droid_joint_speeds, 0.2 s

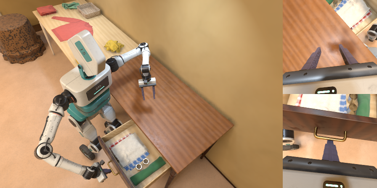R joints 74 61 -111 84 -58 39 -73, 463 -287 673, 12 49 -86, 96 -27 -2, 0. L joints 111 76 -96 130 -86 82 6, 402 272 961, 29 -13 -95, -73 -67 -13, 70. Torso joints 305. Base. Camera 883 -526 2118, -37 52 -77, 80 61 3

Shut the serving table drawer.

[0.03, -0.13, -0.03, 0.02, -0.10, -0.07, 0.20, 0.97, -0.01, 0.01, 0.00, -0.01, 0.00, -0.01, -0.02, 0.45, 0.000, 0.000, -0.001, -0.01]
